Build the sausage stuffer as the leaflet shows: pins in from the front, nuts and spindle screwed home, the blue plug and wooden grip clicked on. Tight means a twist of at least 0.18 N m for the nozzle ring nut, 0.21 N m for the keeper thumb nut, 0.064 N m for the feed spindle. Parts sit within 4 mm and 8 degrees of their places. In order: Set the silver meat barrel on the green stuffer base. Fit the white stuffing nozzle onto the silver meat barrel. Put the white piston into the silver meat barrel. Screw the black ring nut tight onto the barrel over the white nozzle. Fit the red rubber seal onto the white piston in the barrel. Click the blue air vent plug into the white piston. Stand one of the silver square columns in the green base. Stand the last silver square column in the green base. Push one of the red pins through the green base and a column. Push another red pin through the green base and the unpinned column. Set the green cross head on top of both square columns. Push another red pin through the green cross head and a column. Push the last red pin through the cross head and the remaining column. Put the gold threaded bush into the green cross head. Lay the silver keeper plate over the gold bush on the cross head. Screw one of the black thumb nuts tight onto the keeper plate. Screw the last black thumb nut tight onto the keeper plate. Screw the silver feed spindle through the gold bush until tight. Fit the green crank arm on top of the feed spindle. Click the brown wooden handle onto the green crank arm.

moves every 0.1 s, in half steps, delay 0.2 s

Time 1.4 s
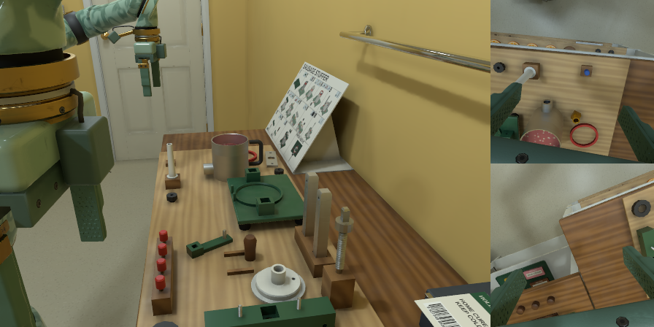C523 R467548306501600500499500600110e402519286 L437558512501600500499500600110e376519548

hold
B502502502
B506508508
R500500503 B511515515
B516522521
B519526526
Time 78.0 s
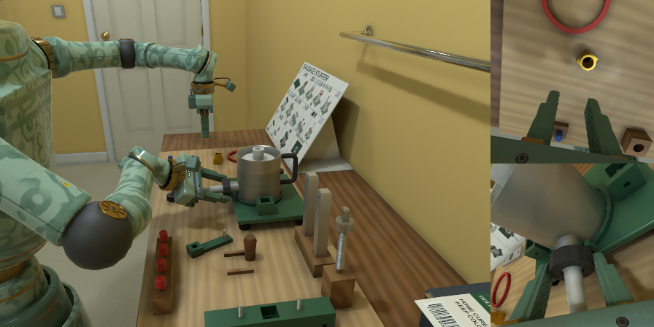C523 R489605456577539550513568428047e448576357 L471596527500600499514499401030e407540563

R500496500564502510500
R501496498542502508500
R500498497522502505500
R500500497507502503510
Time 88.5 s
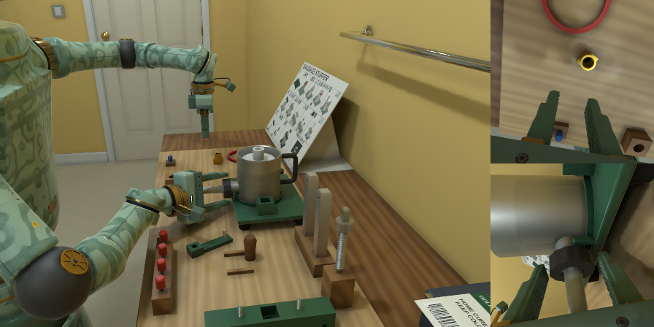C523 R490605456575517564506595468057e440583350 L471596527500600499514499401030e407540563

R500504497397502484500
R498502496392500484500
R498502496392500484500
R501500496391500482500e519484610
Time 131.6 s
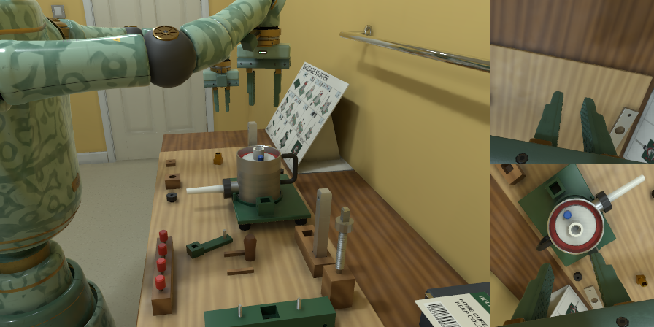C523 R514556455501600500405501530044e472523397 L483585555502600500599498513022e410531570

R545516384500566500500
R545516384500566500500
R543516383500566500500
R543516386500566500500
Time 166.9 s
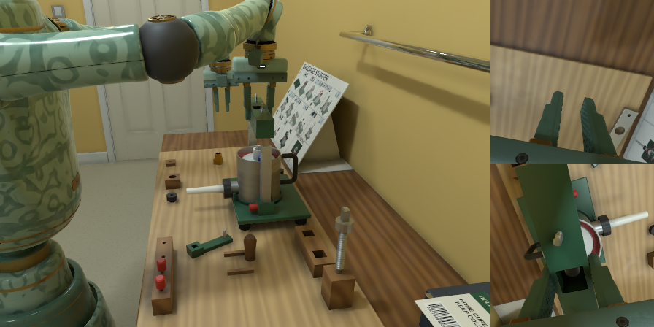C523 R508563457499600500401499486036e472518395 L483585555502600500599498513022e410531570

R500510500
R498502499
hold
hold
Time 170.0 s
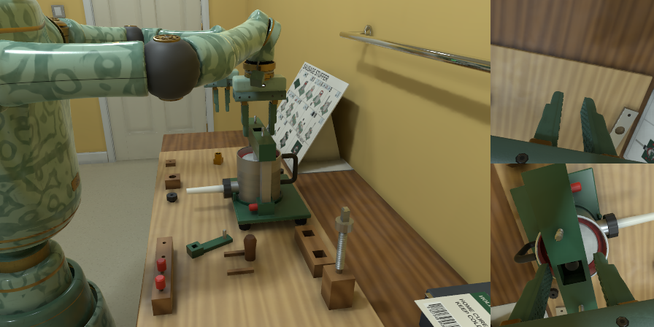C523 R508568458500600501401500485047e473521394 L483585555502600500599498513022e410531570

R464476424519500505500
R453488405526498506500
R448496396526498506500
R447498398526500506500
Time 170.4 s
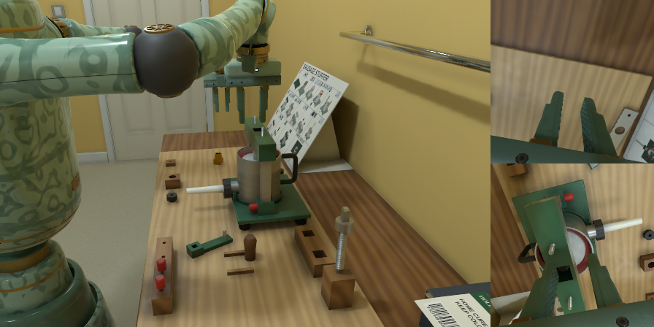C523 R502561445499599513401501485034e473522369 L483585555502600500599498513022e410531570

R447504400526500506500
R448512402525500507500
R450524403525498507500
R452538407523498506500
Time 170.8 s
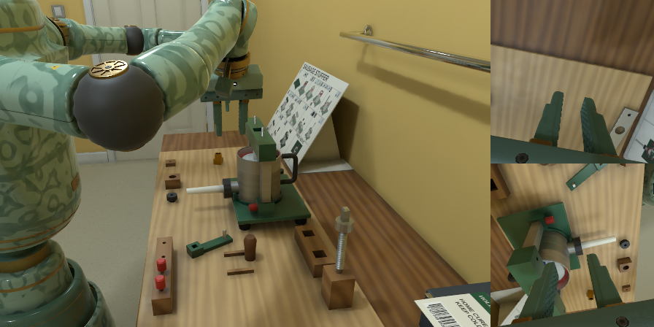C523 R491561424497595532401502485034e462530339 L483585555502600500599498513022e410531570

R455552409523500506500
R457562414523500506500
R457566416522498505500
R457568416522498505500
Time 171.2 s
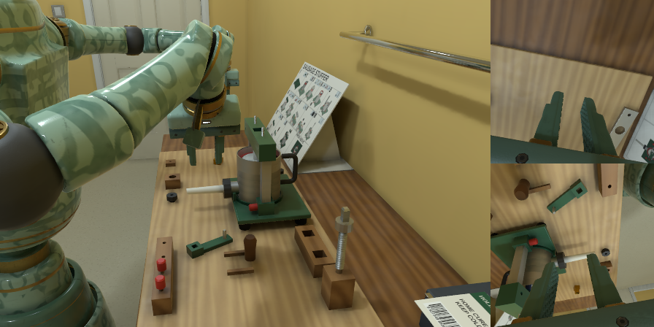C523 R481570404494587549401501485034e440537317 L483585555502600500599498513022e410531570

R458568415522500505500
R460566419520500504500
R464562430519500502500
R470554448514500501500
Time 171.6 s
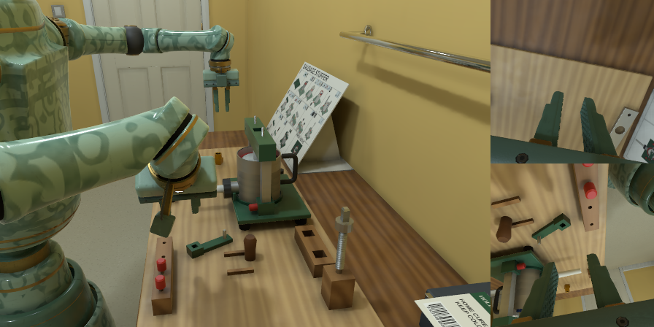C523 R471585386491577563401501485034e419530306 L483585555502600500599498513022e410531570

R479544475509500502500
R486532499504500501500
R492522509
R497512510
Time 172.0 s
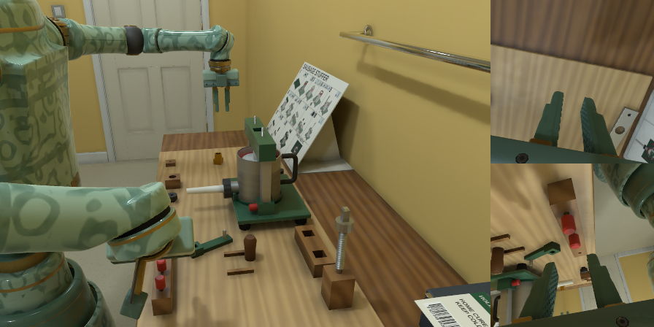C523 R466596377490571570401501485034e415528304 L483585555502600500599498513022e410531570

R498506506
hold
hold
hold
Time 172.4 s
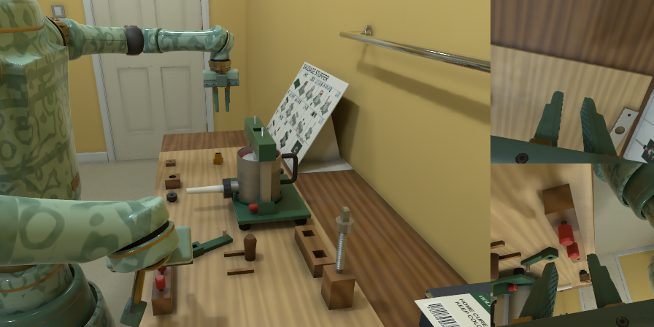C523 R465599379490571570401501485034e416529305 L483585555502600500599498513022e410531570

R497510513500498500500
R494524526
R493528531
R494524526
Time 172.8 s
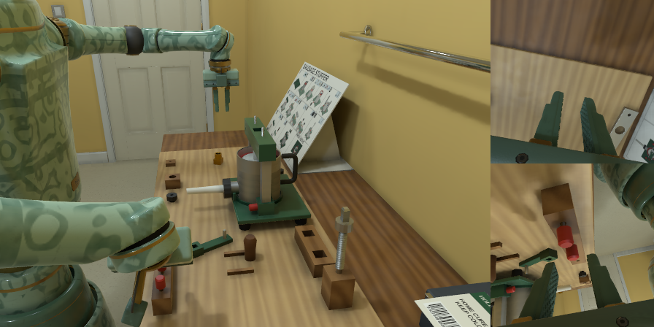C523 R465600381489571570401501484034e416530305 L483585555502600500599498513022e410531570

R496516517
R497510510
hold
hold
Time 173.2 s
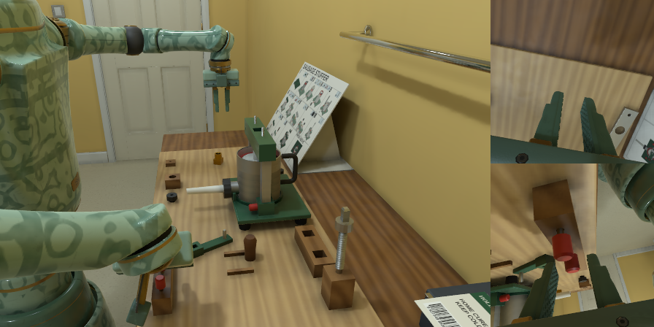C523 R464605386489571570401501484034e419536306 L483585555502600500599498513022e410531570

hold
R500498500500500500466
hold
hold
hold
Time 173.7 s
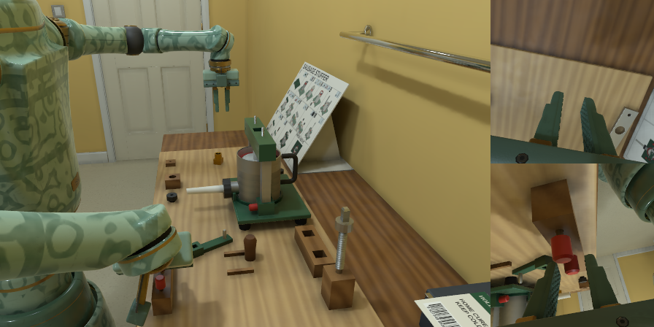C523 R464605386489571570401501484015e419536306 L483585555502600500599498513022e410531570

R500494500
R500482500
R500472500
R498470499
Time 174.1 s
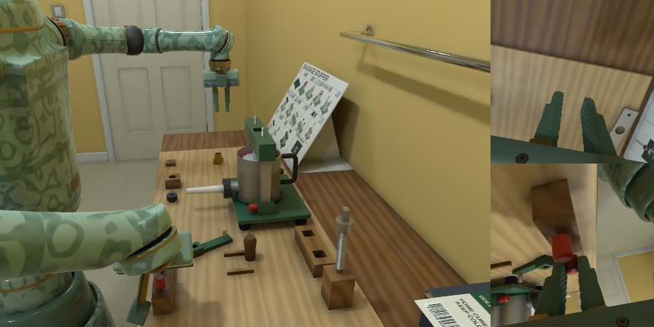C523 R464605386489571570401501484014e419535306 L483585555502600500599498513022e410531570

R497470500
R499470502
R500468500
R500468500
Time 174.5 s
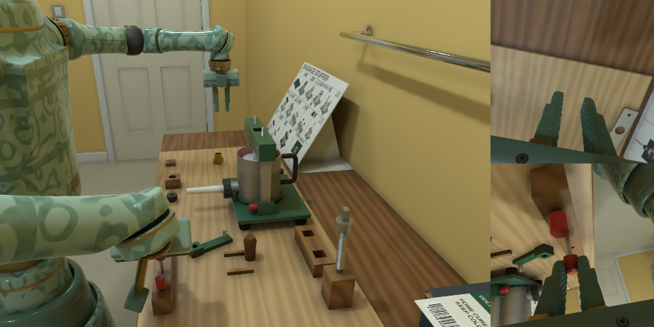C523 R464598386489571570401501484014e418532305 L483585555502600500599498513022e410531570

R500472500
R500478500
R497488500
hold
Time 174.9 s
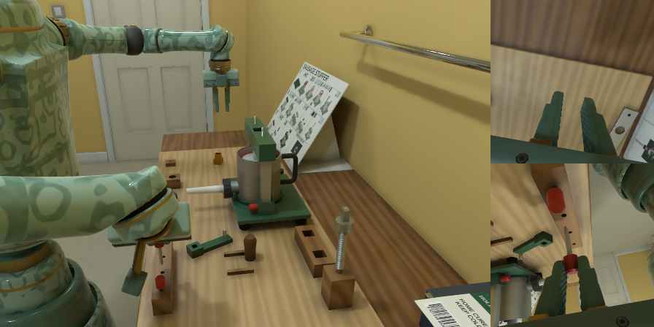C523 R464592386489571570401501484014e417529305 L483585555502600500599498513022e410531570

R500498500
hold
hold
R501498518495492491500
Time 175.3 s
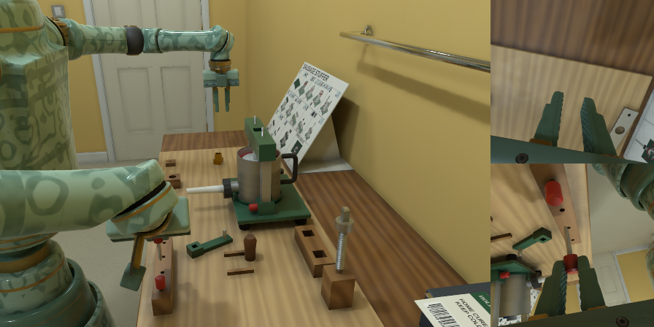C523 R464591386489571570401501484014e417529305 L483585555502600500599498513022e410531570

R503496541487484481500
R507492570477472468500
R513488595468462456500
R518484608465458448500e614568575
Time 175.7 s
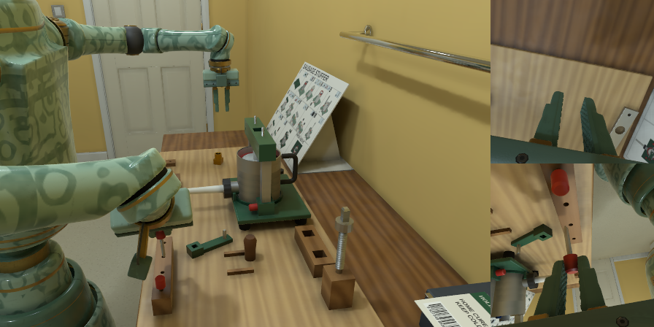C523 R465591392490576564403508475014e423535307 L483585555502600500599498513022e410531570

R520482609465458448500
R520480609465456448500
R521480610465456448500
R520480612463456447500
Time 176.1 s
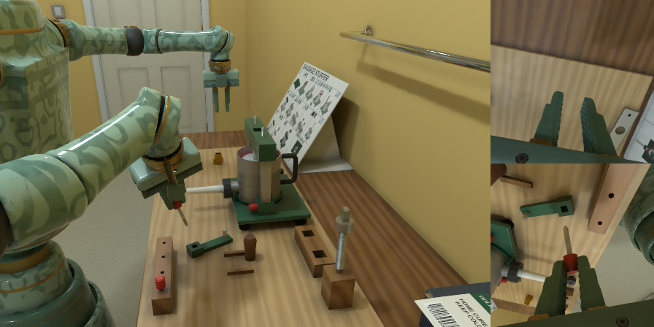C523 R469588415505591540424530442014e449547328 L483585555502600500599498513022e410531570

R521478614463456447500
R519476613465456448500
R520476612465456448500
R522476613465456448500
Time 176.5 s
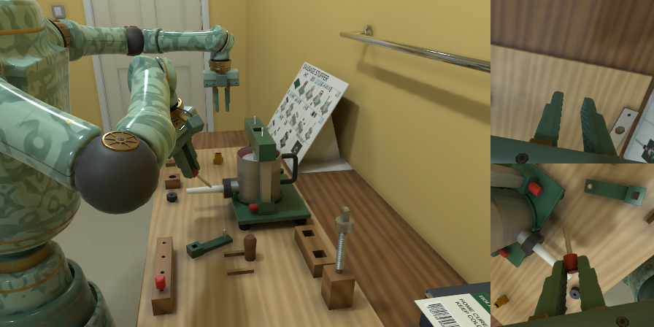C523 R474583440531593520461532413014e470543363 L483585555502600500599498513022e410531570

R520476612465456451500e501478642
R521478602468460456500
R523482583475468464500
R527490555483478476500
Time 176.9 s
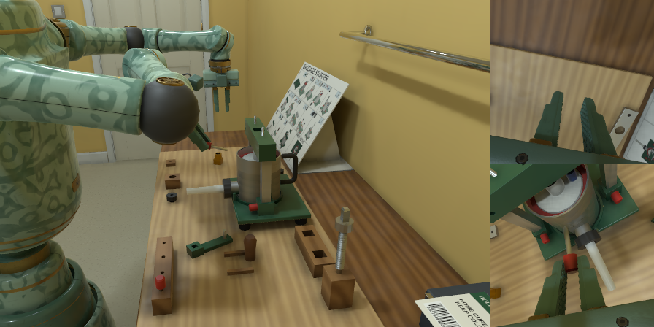C523 R479578464559580511501513401014e472537393 L483585555502600500599498513022e410531570

R530496530492488488500
R527502511
R519502502500498500500
hold
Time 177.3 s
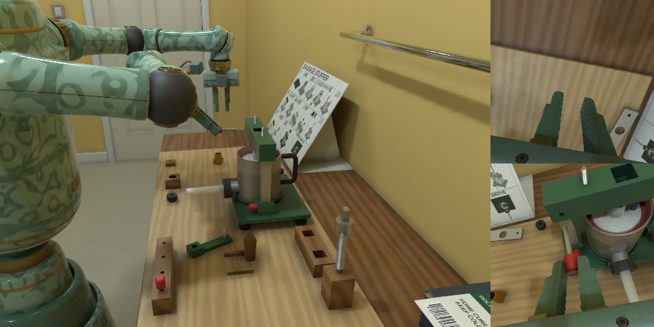C523 R485575475570571511515500401014e470537401 L483585555502600500599498513022e410531570

R501502498
hold
hold
hold
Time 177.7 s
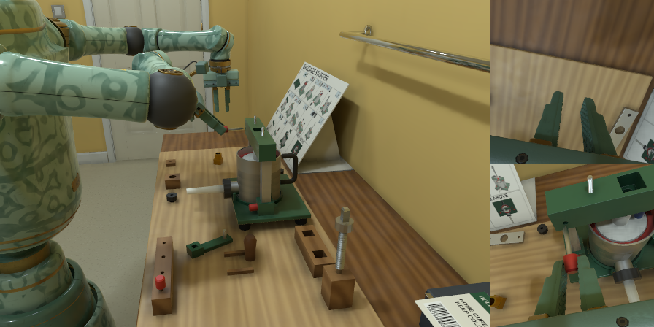C523 R487575476570570512516501401014e470537400 L483585555502600500599498513022e410531570

hold
R503498500500502500504
R506498499
R508498499
R510500500
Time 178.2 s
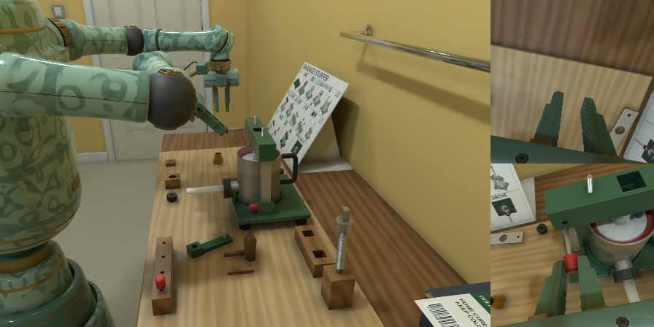C523 R488575475570571511515501401015e470537400 L483585555502600500599498513022e410531570

R512500502
R513498503
R514498501
R514500501
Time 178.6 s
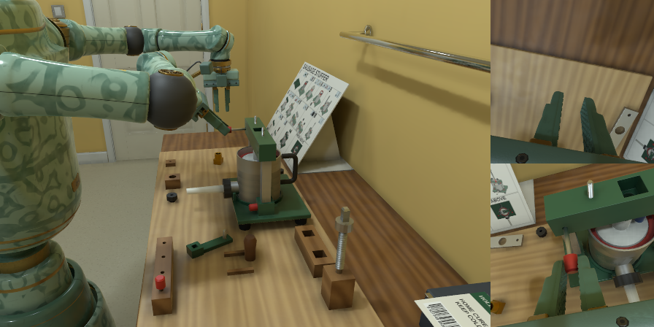C523 R490575476570571511515501401015e470537400 L483585555502600500599498513022e410531570

R516500503
R516498503
R514498501
R514498501
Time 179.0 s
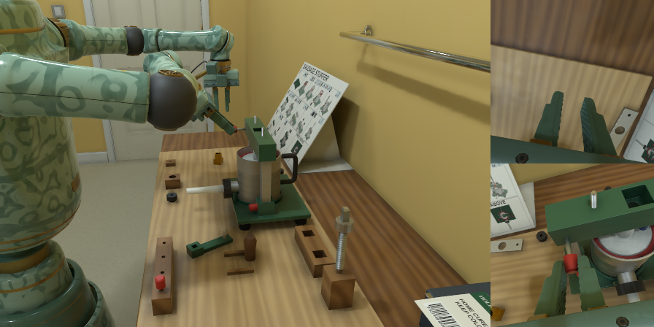C523 R494575476570571511515500401015e470538400 L483585555502600500599498513022e410531570

R516498503
R516498503
R514500501
R514500501
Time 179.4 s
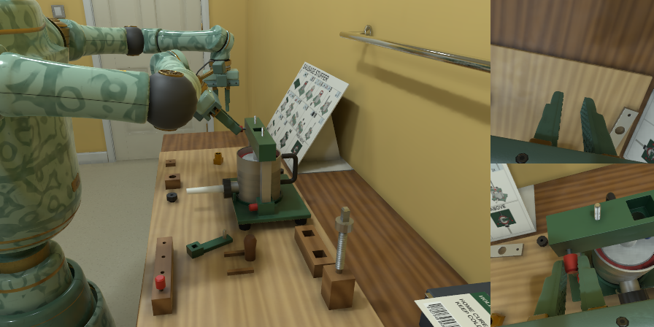C523 R497575477570571511515500401015e470537399 L483585555502600500599498513022e410531570

hold
hold
R498500499
R494500498
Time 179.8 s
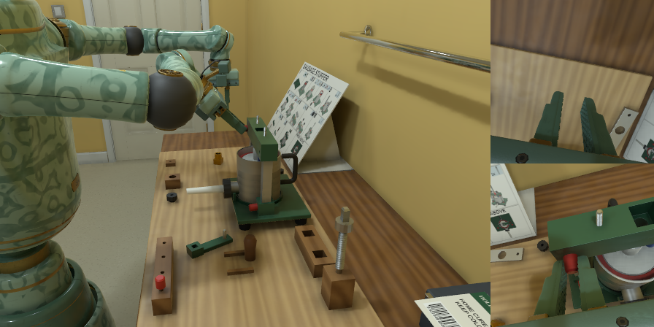C523 R500575477570571511515501401015e470537399 L482585555502600500599498513022e410531570

R491500498
R491500498
hold
hold
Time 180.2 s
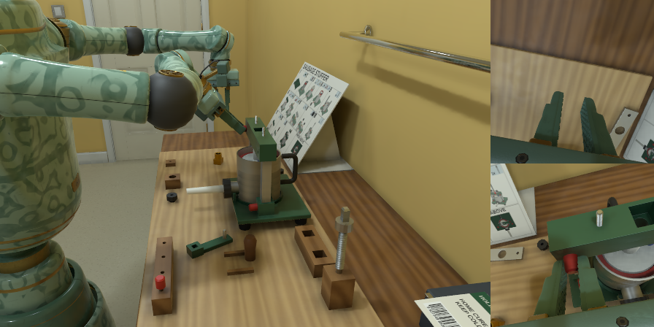C523 R498575477570571511515501401015e470538399 L483585555502600500599498513022e410531570

hold
R498498499500500500510
hold
hold
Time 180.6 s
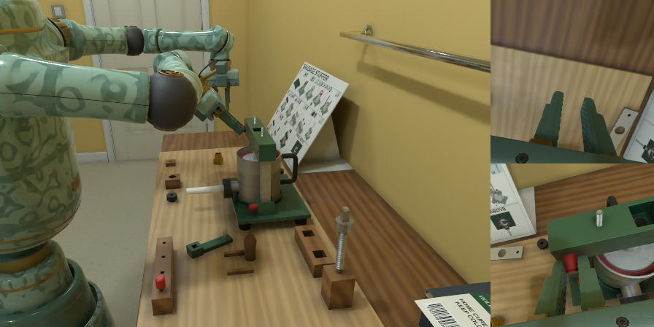C523 R498575477570571511515501401015e470538399 L483585555502600500599498513022e410531570

hold
R496494499
R487486497
R474478491497498503500
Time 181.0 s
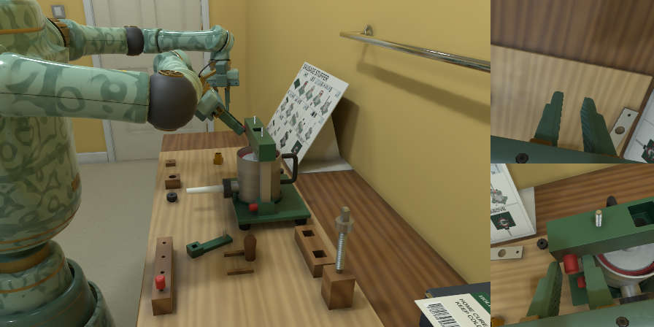C523 R498575477570571511515501401025e470537399 L483585555502600500599498513022e410531570

R463470483493496505500
R457480460486490511510
R460502429473478524500
R464522401464470535500e514494426
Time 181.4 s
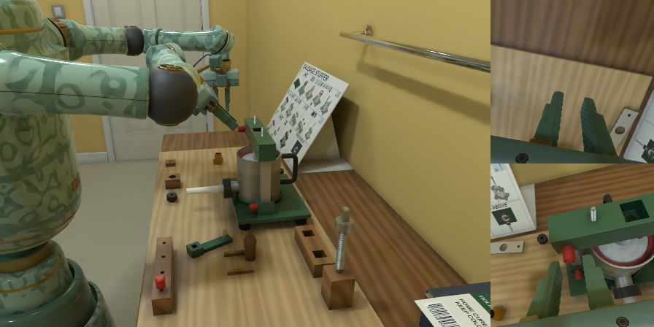C523 R492570474568573511518498402027e471533397 L483585555502600500599498513022e410531570

R465536387456466542500e510502418
R466542380452462546500e504500419
R467540375449460547500e500496423
R465538374451460545500e497494431
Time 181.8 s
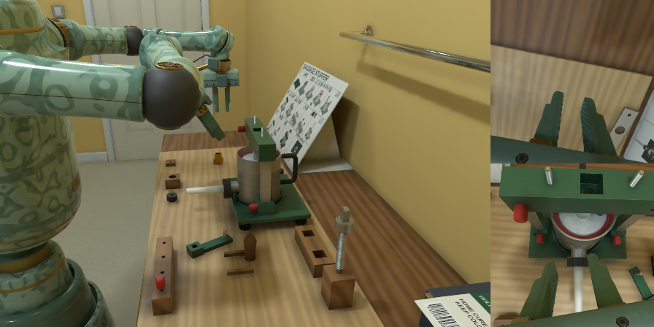C523 R484576453545589501543480412035e473533379 L483585555502600500599498513022e410531570

R467538373451462545500e496492438
R468536371449462547500e494492444
R468534371449460547500e493486451
R470530372449460547500e495470462
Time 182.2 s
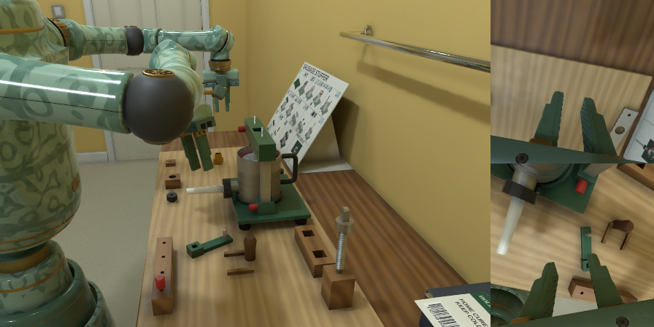C523 R476584426517596477574472439035e472532365 L483585555502600500599498513022e410531570

R471530371449462547500e497456475
R475528379455466543500e498460483
R477526391460470537500e499472489
R482524411470476527500e496494489
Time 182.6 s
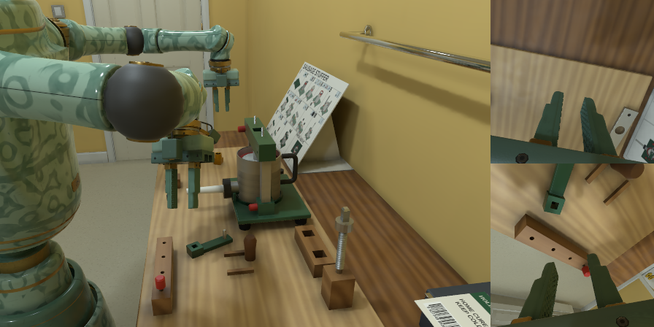C523 R470592399497584446595486473035e471525359 L483585555502600500599498513022e410531570

R488524436481486518500
R493522458490494510500
R498516477
R499508489
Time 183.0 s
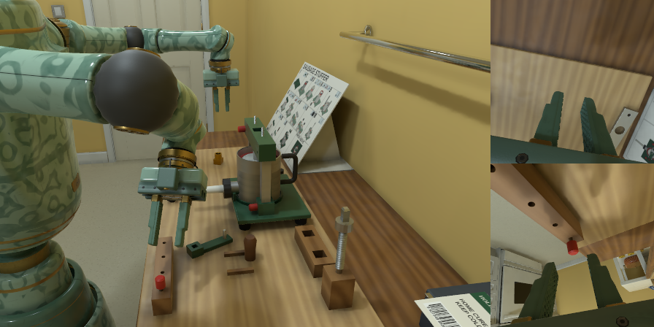C523 R466597382492571430599500488035e470526355 L483585555502600500599498513022e410531570

hold
R498500499
hold
hold
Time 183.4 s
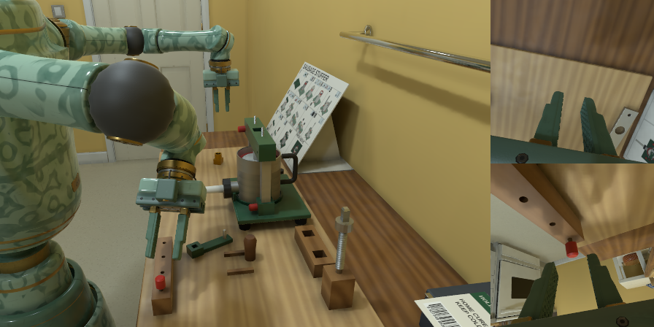C523 R466599380492571430599500489035e470527354 L483585555502600500599498513022e410531570

R497514487501498498500
R497528475
R497530472
R497524475
R497516482
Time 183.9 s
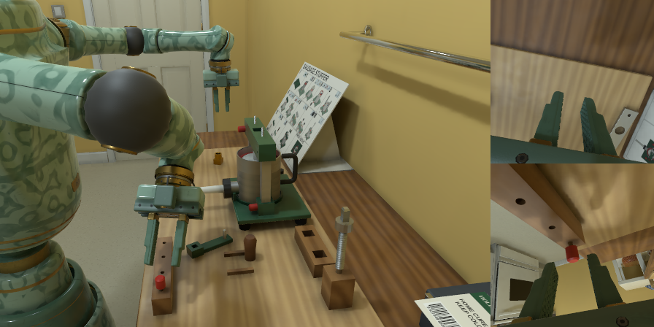C523 R466603377493571430599500489035e468531350 L483585555502600500599498513022e410531570

R498510490
R498504496
hold
R500498500500498500465
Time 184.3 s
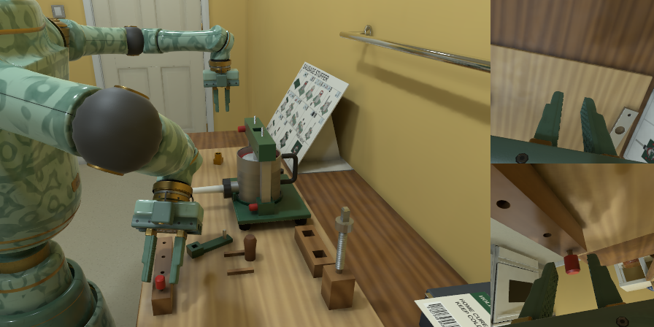C523 R466606373493571430599500489035e466533348 L483585555502600500599498513022e410531570

hold
R498500499
hold
R498498499
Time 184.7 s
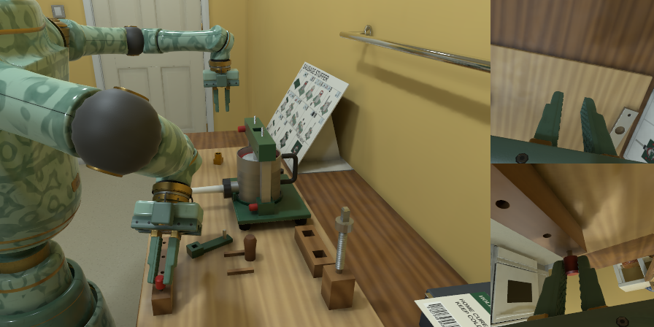C523 R466606373493571430600500490015e466533348 L483585555502600500599498513022e410531570

R498488499
R500476500
R500472500
R498470499
R498470499
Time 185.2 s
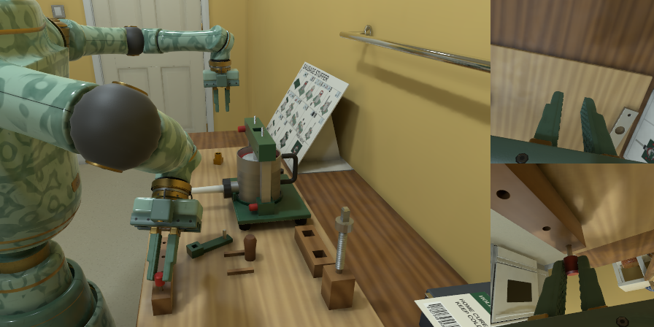C523 R466603373494571430600500491015e467530347 L483585555502600500599498513022e410531570

R500470500
R500468500
R500468500
R498474499
